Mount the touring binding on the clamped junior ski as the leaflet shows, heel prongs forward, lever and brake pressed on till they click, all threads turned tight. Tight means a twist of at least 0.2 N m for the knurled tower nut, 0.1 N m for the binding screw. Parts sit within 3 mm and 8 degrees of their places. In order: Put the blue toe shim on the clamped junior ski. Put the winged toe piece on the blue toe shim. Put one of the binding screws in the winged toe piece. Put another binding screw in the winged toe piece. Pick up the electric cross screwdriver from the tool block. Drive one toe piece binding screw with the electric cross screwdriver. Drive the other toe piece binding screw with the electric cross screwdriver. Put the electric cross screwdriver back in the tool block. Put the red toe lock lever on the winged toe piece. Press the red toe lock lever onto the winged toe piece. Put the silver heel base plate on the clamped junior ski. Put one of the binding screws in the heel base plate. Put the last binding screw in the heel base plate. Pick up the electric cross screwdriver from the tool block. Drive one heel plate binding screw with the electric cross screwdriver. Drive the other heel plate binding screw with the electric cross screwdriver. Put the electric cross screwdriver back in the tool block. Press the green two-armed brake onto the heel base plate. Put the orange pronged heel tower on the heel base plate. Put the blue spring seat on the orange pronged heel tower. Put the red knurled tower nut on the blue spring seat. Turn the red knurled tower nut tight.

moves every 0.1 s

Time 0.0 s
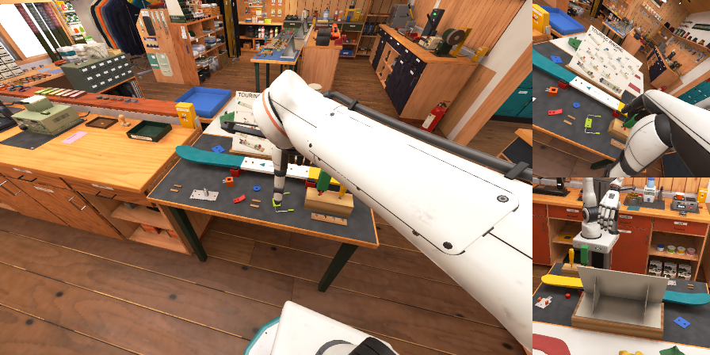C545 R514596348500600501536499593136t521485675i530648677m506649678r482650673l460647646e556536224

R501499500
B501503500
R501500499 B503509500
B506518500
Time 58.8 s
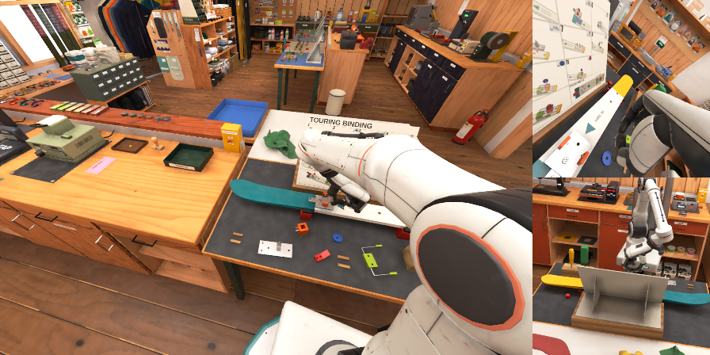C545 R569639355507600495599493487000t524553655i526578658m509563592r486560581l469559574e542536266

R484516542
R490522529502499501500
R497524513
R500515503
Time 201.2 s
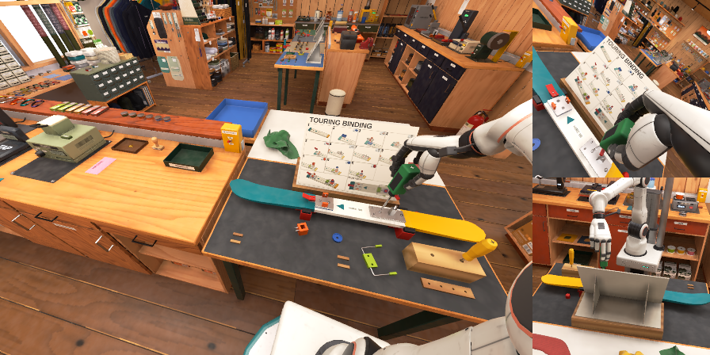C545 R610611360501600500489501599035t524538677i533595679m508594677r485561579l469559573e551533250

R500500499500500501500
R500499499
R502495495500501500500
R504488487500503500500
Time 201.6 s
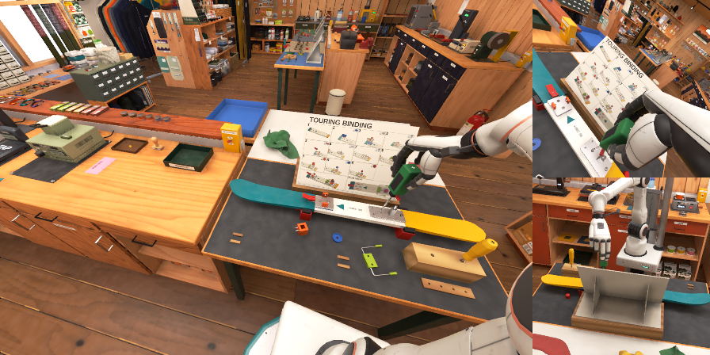C545 R611609358501600499490501600035t524538677i533595679m508594677r485561579l469559573e551533250

R512485480500506500500
R524488478499509499500
R533494486499510499500t504542485
R536500501499510500500
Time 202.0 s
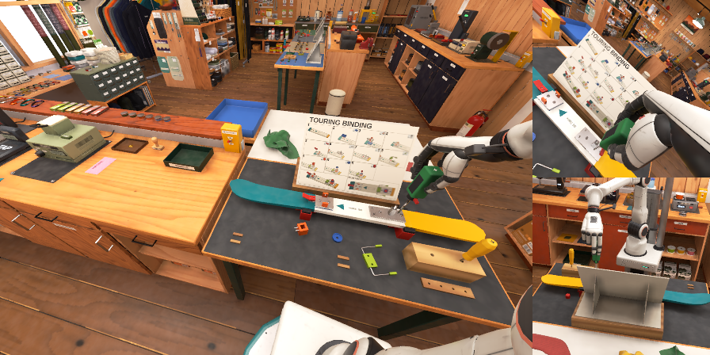C545 R622606352501600499504501600035t525538677i533595679m508593677r485561579l469559573e549533248

R529507510498509500500
R518512511499506499500
R507511507500503499500
R502504502t505542485
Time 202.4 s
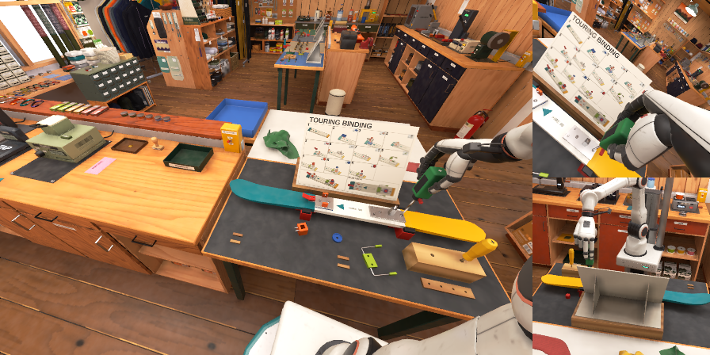C545 R629610356500600498512502599035t525538677i533595679m508593677r485561579l469559573e555534253

hold
hold
R499499500500500499500
hold
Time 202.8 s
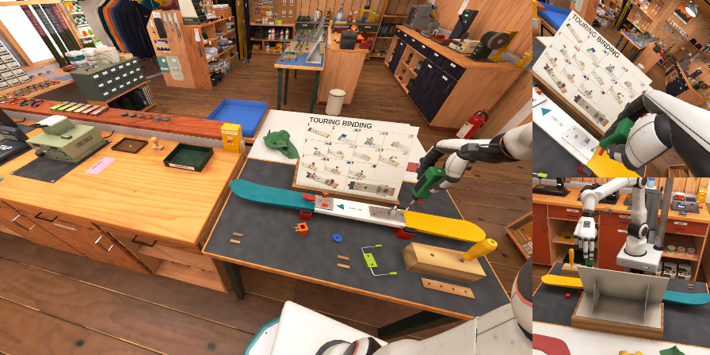C545 R629610356501600498512502599035t526538677i533595679m508593677r485561579l469559573e555534253

hold
R500501499
R501504499
R501504499
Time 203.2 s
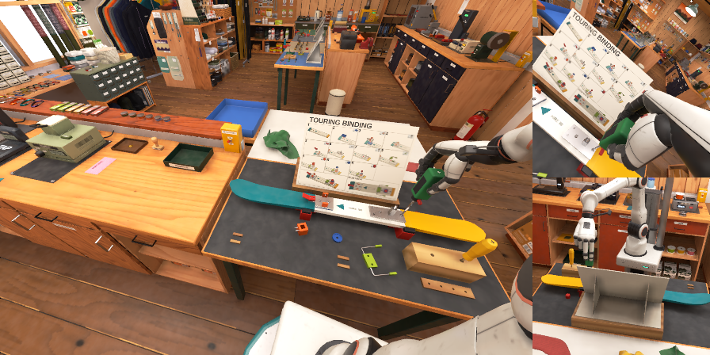C545 R629612356501600498512502599035t526538677i533595679m508593677r485561579l469559573e555534253

R500501499
R499500499
R499501499
R500502499
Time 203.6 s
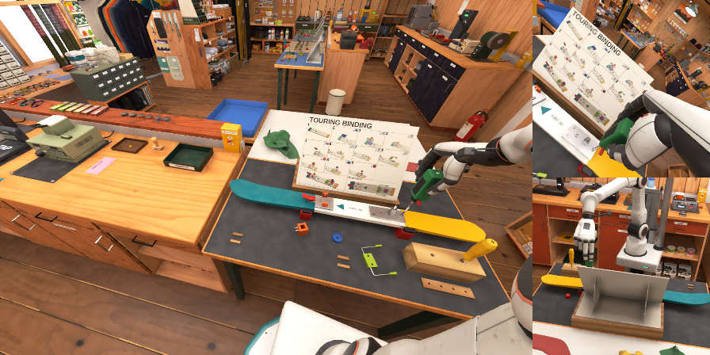C545 R629613356502600498512502599035t526538677i533595679m508593677r485561579l469559573e555534253

R500503499
R500505499t505542485i497477493
R499506499
hold
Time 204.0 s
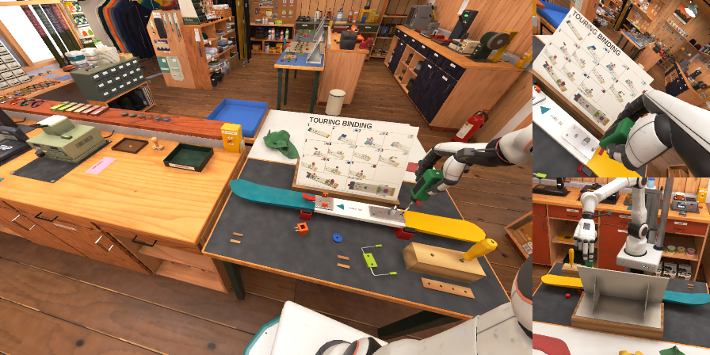C545 R629613356502600498512502599035t526538677i533595679m508593677r485561579l469559573e555534254

R499506499
hold
hold
R500506499
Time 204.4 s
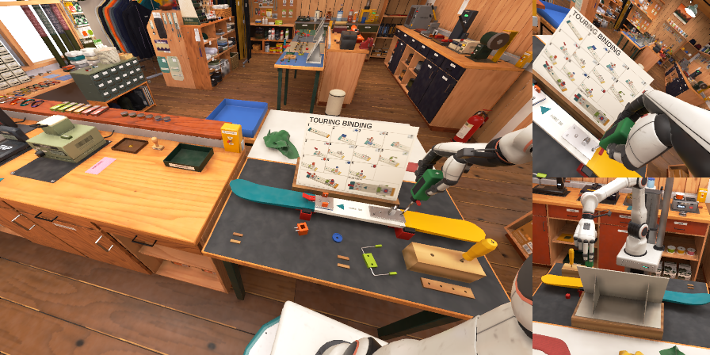C545 R629613356502600498512502599035t527538677i533595679m508593677r485561579l469559573e555534254

hold
hold
R499506499
hold
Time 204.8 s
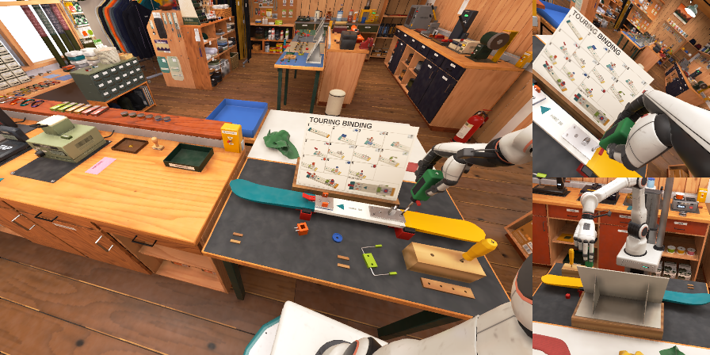C545 R629613356502600498512502599035t527538677i533595679m508593677r485561579l469559573e555534254

hold
hold
hold
hold
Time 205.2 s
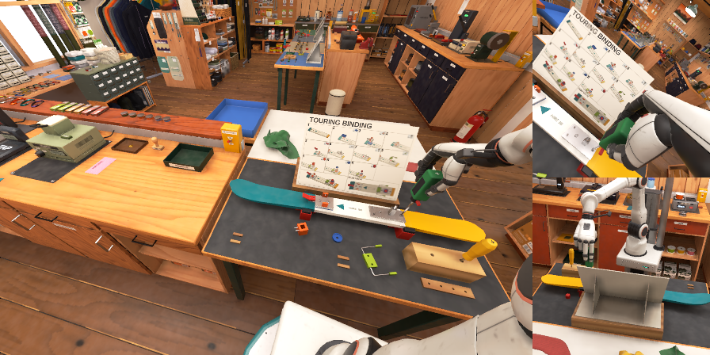C545 R629613356502600498512502599035t527538677i533595679m508593677r485561579l469559573e555534254

hold
hold
hold
hold
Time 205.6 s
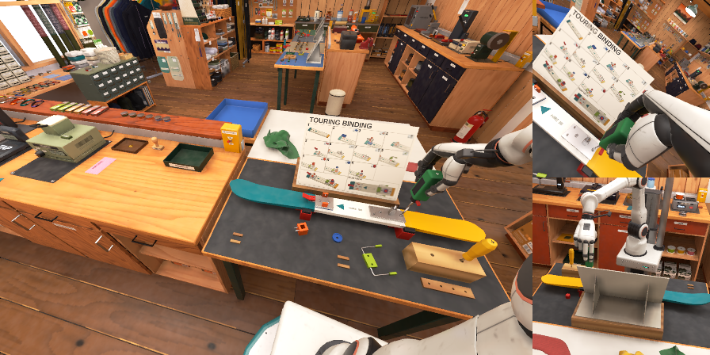C545 R629614356502600498512502599035t527538677i533595679m508593677r485561579l469559573e555534254

R500505499
hold
R499505499
hold
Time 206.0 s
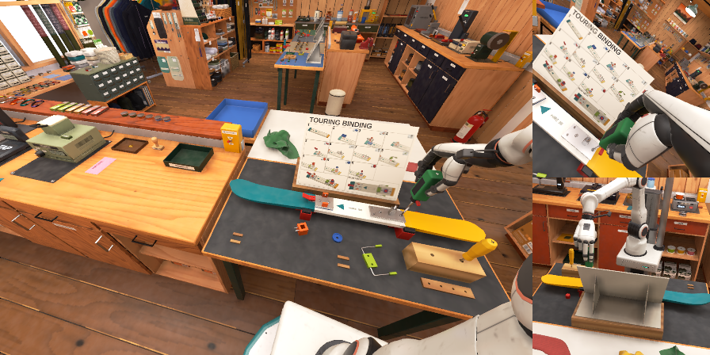C545 R629614356502600498512502599035t527538677i533595679m508593677r485561579l469559573e555534254

R499505499
hold
hold
hold
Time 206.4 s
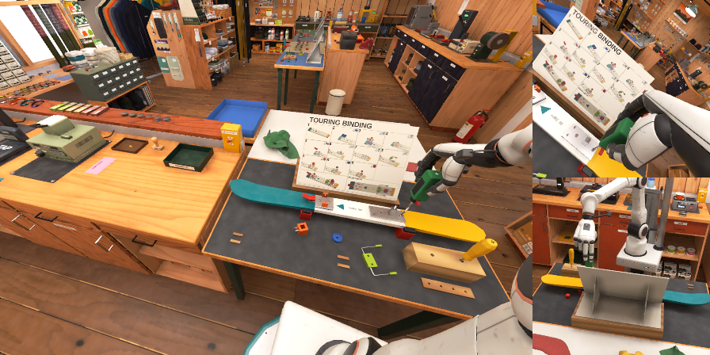C545 R629614356502600498512502599035t527538677i533595679m508593677r485561579l469559573e555534254

R500505499
hold
hold
hold
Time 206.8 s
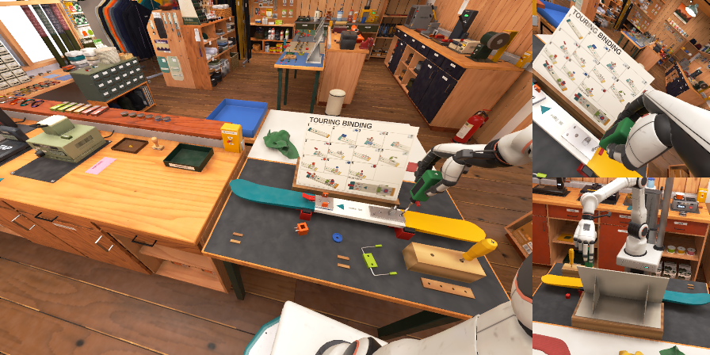C545 R629614356502600498512502599035t527538677i533595679m508593677r485561579l469559573e556534254

hold
hold
R499505498500500500500
Rt506542485
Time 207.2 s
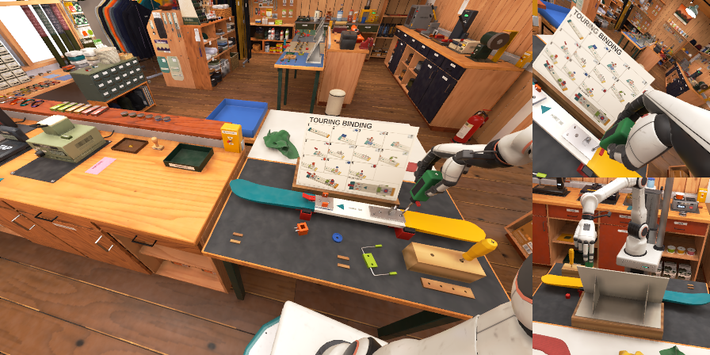C545 R629614356502600498511502599035t525538677i533595679m508594677r485561579l469559573e555534254

hold
R500505499
Rt510541485m499480492
hold
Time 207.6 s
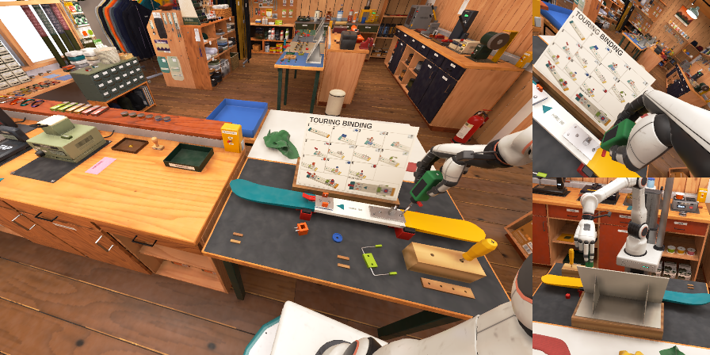C545 R629614356502600498510501600035t519538677i534593678m509596677r485561579l469559573e556534254

Rt516542484
hold
hold
Rt518543484
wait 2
Rt519543483
hold
R500506499
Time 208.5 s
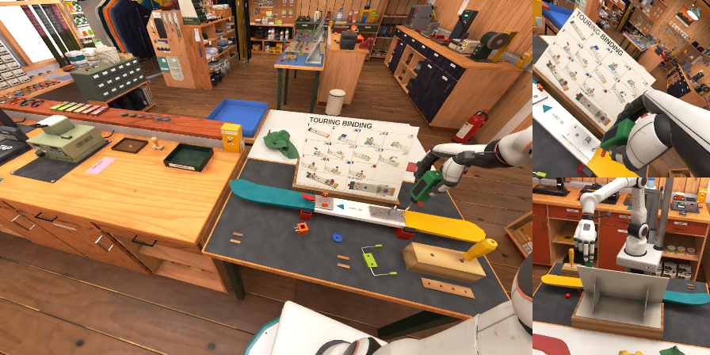C545 R629614356502600499509501600036t520537677i534593678m508595677r485561579l469559573e556534254

Rt520543483
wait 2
R500502498
R500499498499502500500
R500499499500496500500
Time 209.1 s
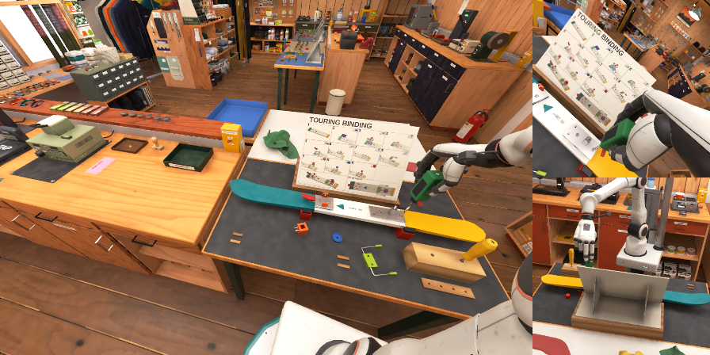C545 R629614356502600498508502600036t521537677i534593678m508595677r485561579l469559573e556534254

R500498499500490500500
R500497499500489500500
R499496499500491500500
R499495499500494500500t514543484i497476492
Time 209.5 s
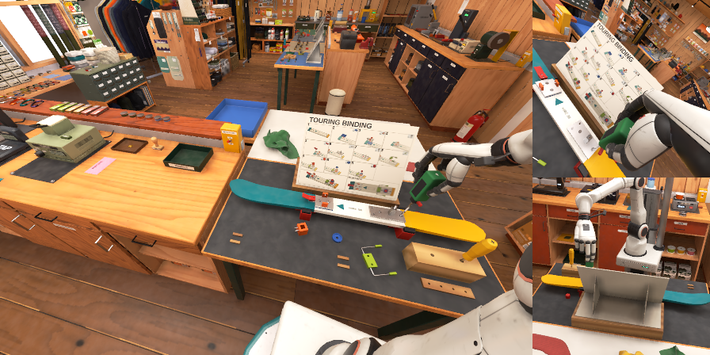C545 R629614356502600499488502599035t529537677i533595679m508592677r485561579l469559573e559535256

R499494499500495500500
R499493499500495500500
R498491498500495501500t509543484m499484493
R499488499500496501500
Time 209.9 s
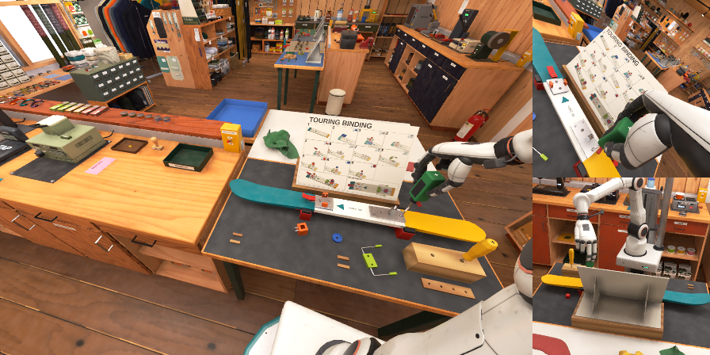C545 R629614355502600499479502598034t534537677i533595679m507590677r485561579l469559573e561536258

R499486499500498500500t493542485i497477493m500486494
R499486499
R499488498499500500500
hold
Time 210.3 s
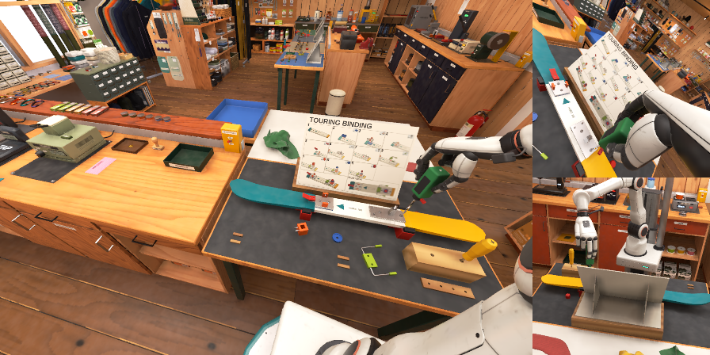C545 R629610356503600499477502597035t528538677i533596679m507593677r485561579l469559573e562536258

Rt500541485m501482493
hold
R499499499t502541485m500482492
hold
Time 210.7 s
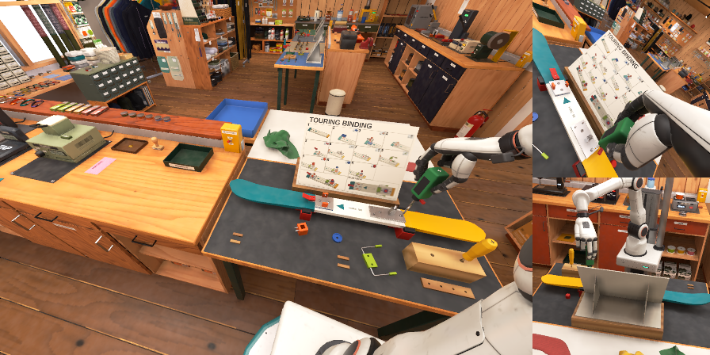C545 R629611356502600498477502597035t529538677i533596679m508593677r485561579l469559573e562536259

R499499499
Rt502541485
hold
hold
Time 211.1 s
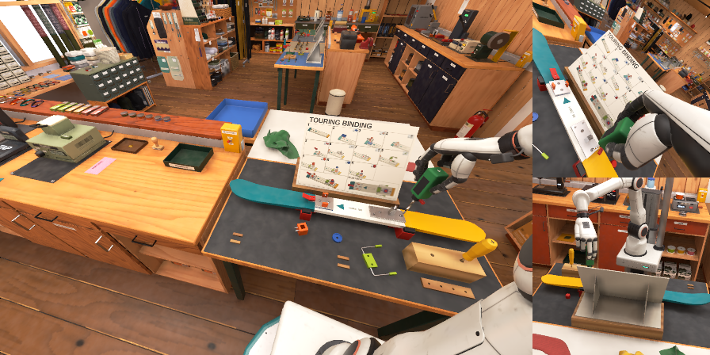C545 R629611356502600498477502597035t530538677i533596679m508592677r485561579l469559573e562536259

R500490490500503500500t503541485
R502482479501506500500
R505483465501509500500
R507492456500512500500
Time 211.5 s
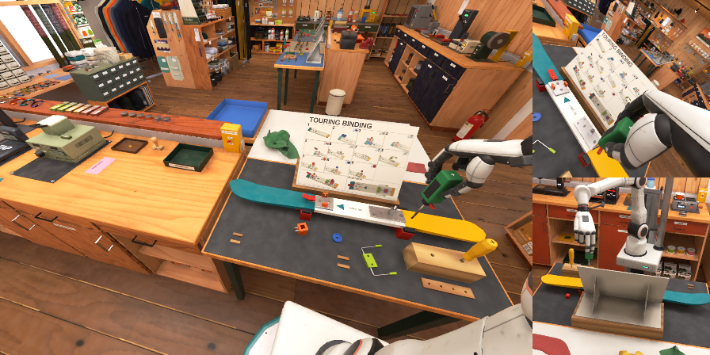C545 R630606347502600499485501599034t531538677i533596679m508592677r485561579l469559573e557534253

R508499453500513500500
R509502452500512499500
R510506452499510499500
R509509458499507500500t502541484i497476492m500484493
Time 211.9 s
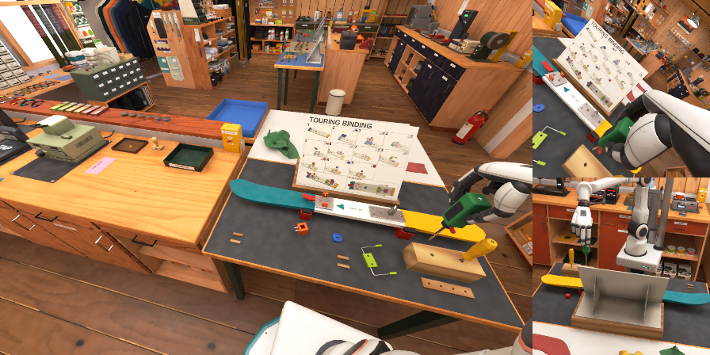C545 R634607327503600500504500600034t532538677i533596679m508592677r485561579l469559573e546533245

R507514470498504500500
R504516483
R501510493
R500502498
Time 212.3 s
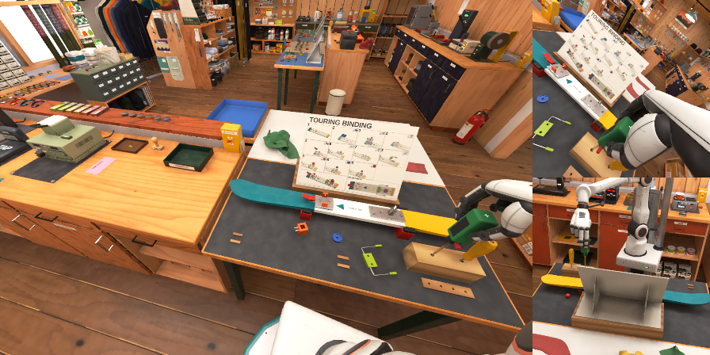C545 R636613318503600499507501600034t534539676i533597679m508591676r485561579l469559573e544533243

hold
hold
hold
Rt501540485i498474492
hold
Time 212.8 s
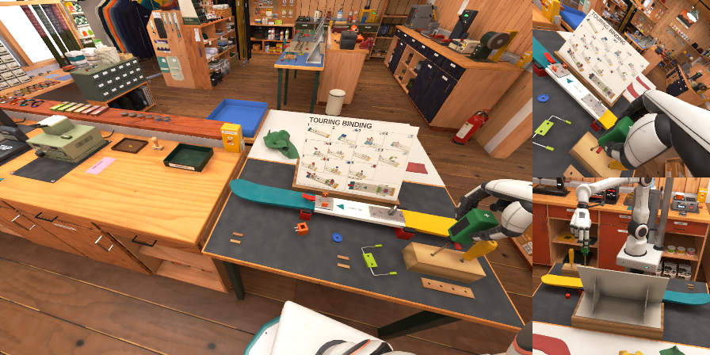C545 R636613318503600498507502600034t534539676i533597679m508591676r485561579l469559573e544533243

R500498500
hold
hold
hold
R501502500501499500500
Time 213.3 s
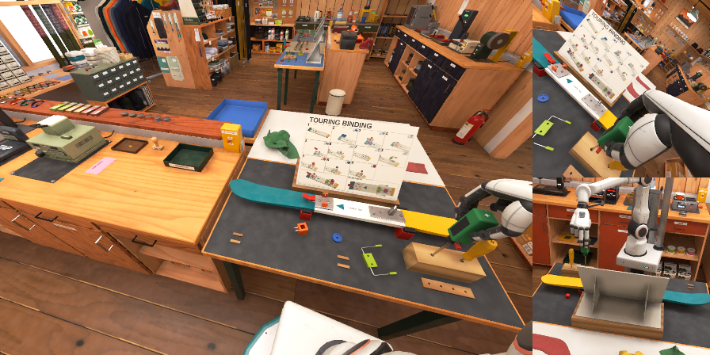C545 R637613318503600498507502600034t535539676i534597679m508591676r485561579l469559573e544533244

R503506500501497500500
R503507499
R501506499
hold
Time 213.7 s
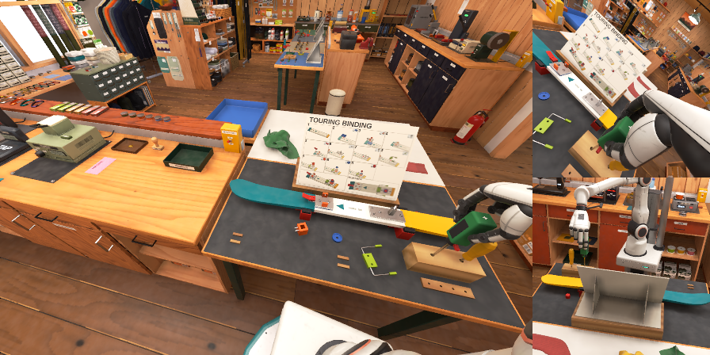C545 R638616318503600499504501600034t535539676i534597679m508591676r485561579l469559573e546533244

hold
hold
R499509500
R499519500
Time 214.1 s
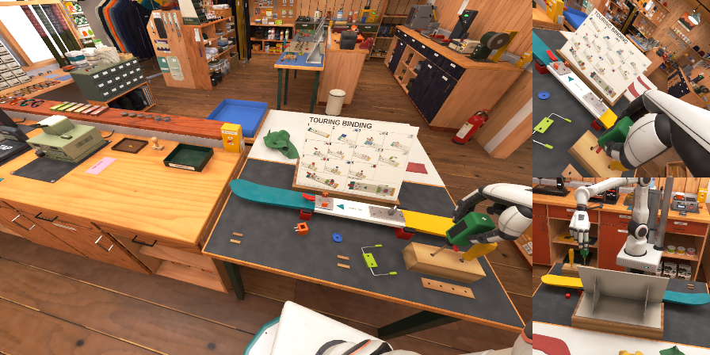C545 R638617318503600499504501600034t535539676i534597679m508591676r485561579l469559573e547533245

R499524500t492540485i497475492m500486494
R500533498
R500524500
R499517499t497531490i498482495m500487495
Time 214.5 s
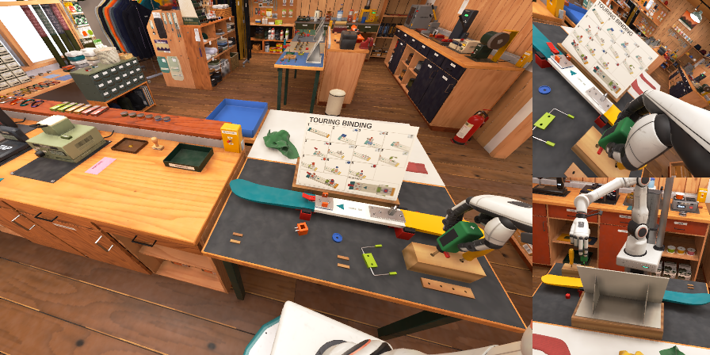C545 R637628318503600499504501600035t529539676i534596679m508593677r485561579l469559573e549533246

R499509499t502511498i499494499m500494498
Rt504500500i500501500m500499500
Rt503499500i500502500m500500499
Rt502499500i500502500m500501500
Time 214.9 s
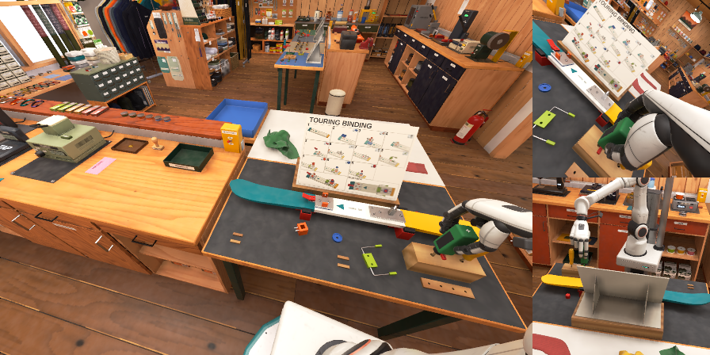C545 R637631318503600499504501600038t531536677i534597679m508593677r485561579l469559573e550533246

Rt500499500i500502500m500502500
Rt498495499i499505499m500505500r500499502l500499502
Rt493489499i499509499m500512500l500500504
Rt492489500i500509500m500512501r500497508l501497507
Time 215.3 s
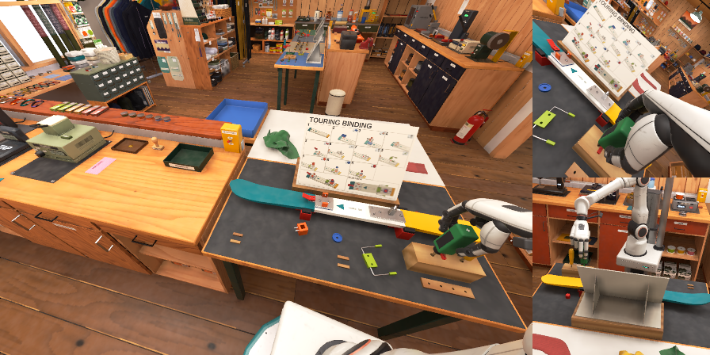C545 R637631318503600499504501600054t528528676i533605678m508603677r485560582l468559575e550533246

Rt493493500i500505500r500498505l502496506
Rt496498500r501496506l501498506
Rm501501500r501498505l501498504
R500499500t498500500l501500503
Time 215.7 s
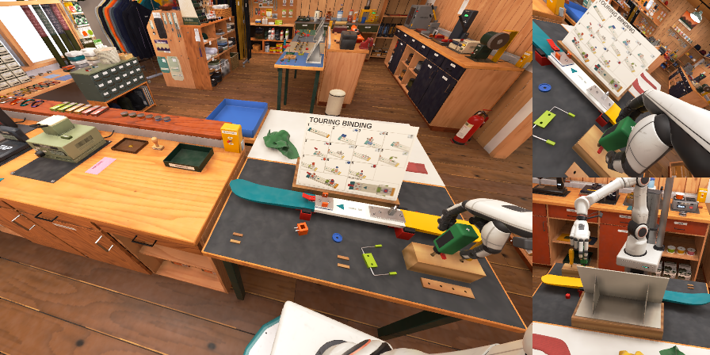C545 R637631318503600499504501600063t522524676i533608678m509608678r486556590l470555583e550533246

R500492500r500500503l501500503
R500483500r499501502
R500470499r499501502
R499461499r500501502
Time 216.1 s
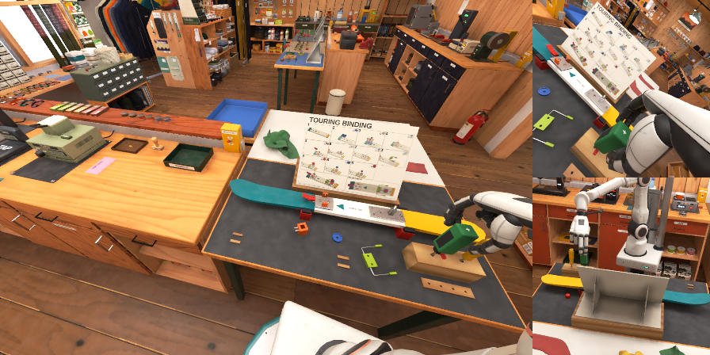C545 R637624318503600499504501600063t521524676i533608678m509608678r486557592l470555585e548533245

R499461500
R500471500
R500484500
R500494500
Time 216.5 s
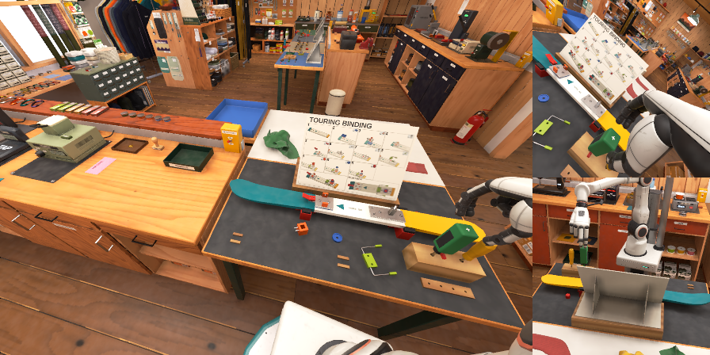C545 R637611318503600499505501600063t521524676i533608678m509608678r486557594l470556585e545533244

hold
hold
hold
Rt500496501i499506501m499494497
Rt500484502i496519502m498472482
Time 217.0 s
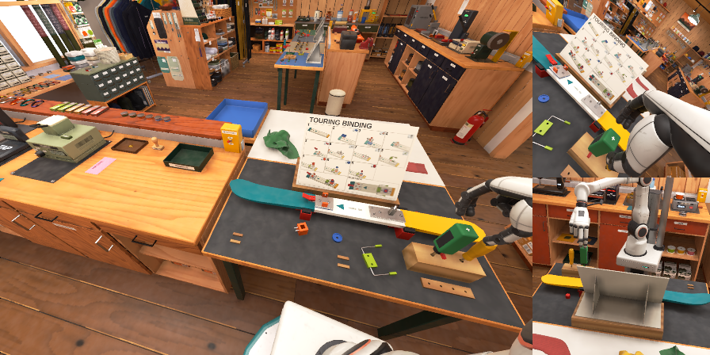C545 R637611318503600499504501600065t521522677i533612679m509604676r486557594l470556585e545533244

Rt500472501i493532500m498461459
Rt500468499i492530498m500463440
Rt500475497i492520496m501482449
Ri495509497m501493475
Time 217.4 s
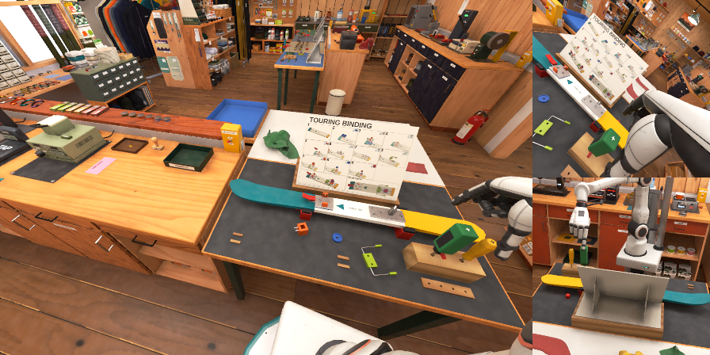C545 R637611318503600499505501600096t521487676i523646677m508562612r486557594l470556585e545533244

Rm501498491
Rm501500496
hold
Rm500501498
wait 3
